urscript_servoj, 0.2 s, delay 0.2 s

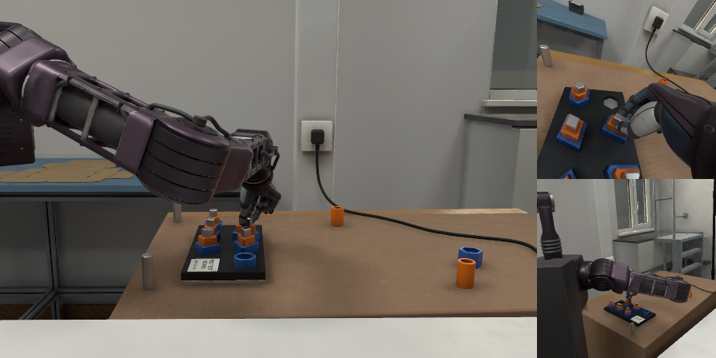R joints 32 67 -45 112 71 -45 25, 463 -203 65, -6 34 -94, 96 29 4, 5, tips 13 28 105, 20 46 105, 5 46 104, -9 36 47, -18 35 43. Torso joints 706. Base. Camera -144 -902 321, 68 71 -19, 73 -69 1
servoj([0.5624, 1.1652, -0.7779, 1.9625, 1.2432, -0.7866, 0.4430])
rq_move(238)
set_thumb([0.013, 0.028, 0.105])
set_index([0.020, 0.046, 0.105])
set_middle([0.005, 0.046, 0.104])
set_ring([-0.009, 0.036, 0.047])
set_little([-0.018, 0.035, 0.043])
set_torso([0.706])
set_base([0.000, 0.000, 0.0000])

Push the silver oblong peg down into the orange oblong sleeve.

servoj([0.5599, 1.1640, -0.7801, 1.9601, 1.2424, -0.7861, 0.4421])
rq_move(212)
set_thumb([0.013, 0.023, 0.105])
set_index([0.020, 0.051, 0.105])
set_middle([0.005, 0.051, 0.104])
set_ring([-0.009, 0.035, 0.047])
